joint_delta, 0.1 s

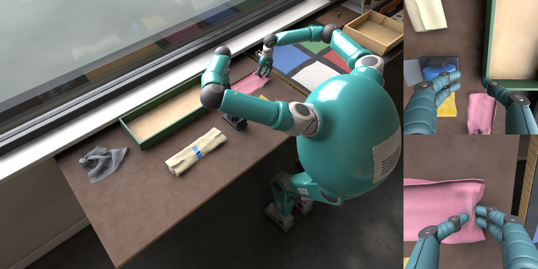R joints 103 51 -75 86 -93 82 -33, 566 -122 14, 0 3 -100, 2 -100 -3, 10, tips 0 -12 141, 12 15 144, -12 15 144. L joints 123 78 -91 106 -75 81 51, 508 243 134, 0 -1 -100, 100 -1 0, 37, tips 0 28 146, 12 -26 147, -12 -26 147. Torso joints 375. Base. Camera -252 902 1119, 49 -34 -80, -59 -80 -2

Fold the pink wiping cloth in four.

R498497500498498497500497t500500502i500498501m500498501 L500500500499500500500501t500499500i500500500m500500500 B500500500
